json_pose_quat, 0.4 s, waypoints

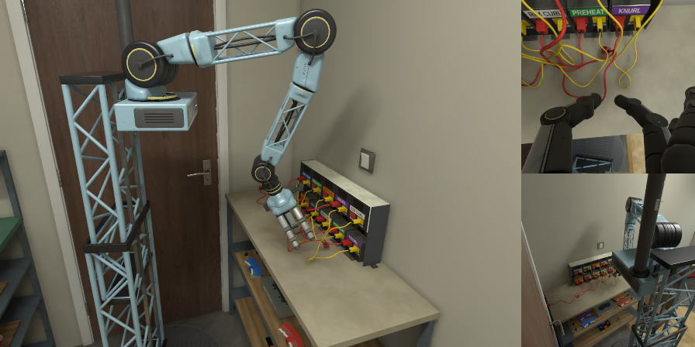R 539 -11 128, 45 4 -89, 11 -99 1, 21, tips 0 -24 176, 30 125 157, 0 21 178, -30 123 159. Base. Camera 285 -1076 737, 11 94 -34, 99 -11 2
{"arm": {"position": [0.539, -0.011, 0.128], "rotation": [0.010, -0.971, -0.056, -0.234], "gripper": 0.021, "thumb": [0.000, -0.024, 0.176], "index": [0.030, 0.125, 0.157], "middle": [0.000, 0.021, 0.178], "ring": [-0.030, 0.123, 0.159]}, "base": [0.000, 0.000, 0.000]}

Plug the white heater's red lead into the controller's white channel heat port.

{"arm": {"position": [0.542, -0.005, 0.082], "rotation": [0.008, -0.971, -0.049, -0.234], "index": [0.030, 0.124, 0.157], "middle": [0.000, 0.022, 0.178], "ring": [-0.030, 0.126, 0.156]}}
